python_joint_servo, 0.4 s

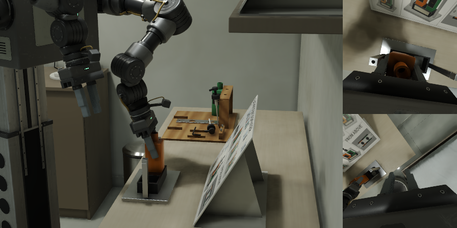R joints 119 35 -124 125 -62 -7 -6, 505 -251 323, 30 0 -95, 3 -100 0, 30. L joints 88 -7 -128 99 -68 -23 44, 468 61 106, 31 16 -94, 44 -90 0, 51. Torso joints 867. Camera 1507 -1242 733, -57 77 -29, 80 60 -1
right.servo_j([2.076, 0.608, -2.163, 2.182, -1.081, -0.130, -0.104])
right.gripper.move(0.030)
left.servo_j([1.531, -0.120, -2.230, 1.732, -1.178, -0.402, 0.773])
left.gripper.move(0.051)
torso.move(0.867)

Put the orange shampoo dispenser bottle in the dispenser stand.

right.servo_j([2.076, 0.608, -2.163, 2.182, -1.080, -0.130, -0.105])
left.servo_j([1.508, -0.124, -2.241, 1.703, -1.168, -0.410, 0.755])
left.gripper.move(0.042)
